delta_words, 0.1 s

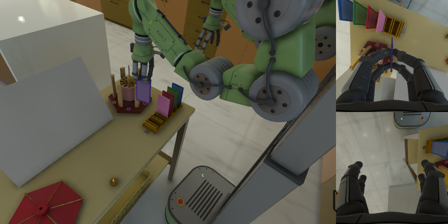R 247 416 944, 0 100 0, -67 0 -74, 126, tips 18 -74 147, 18 74 147, -18 74 147, -18 -74 147. L -55 437 638, 1 100 0, -30 0 -95, 0, tips 18 7 146, 18 -8 146, -18 -8 146, -18 6 146. Base. Camera 1480, 7 69 72, 100 -10 0

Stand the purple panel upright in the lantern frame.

R right 0 L left 40 up 30 away 19 ccw 8t500487493i500520490m500518490r500481489 B500500500
